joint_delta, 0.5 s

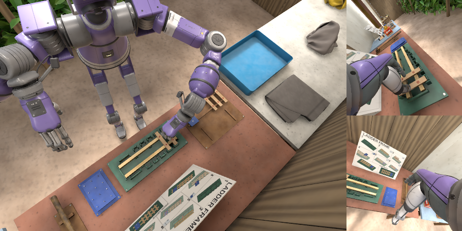R joints 111 59 -44 127 -101 108 -122, 432 -219 1182, 0 0 -100, 100 0 0, 96, tips 15 -12 123, 21 106 124, 4 106 125, -13 107 122. L joints 93 55 -81 103 95 -51 -34, 480 130 887, 0 0 -100, -28 96 0, 14, tips 15 -26 124, 15 -68 125, 6 -43 74, -10 -40 66. Torso joints 433. Base. Camera 754 -46 1770, -36 24 -90, 41 91 8

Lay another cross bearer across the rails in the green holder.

L447666543510632469299501t500500500i500500500m500500501r500500500 B500500500
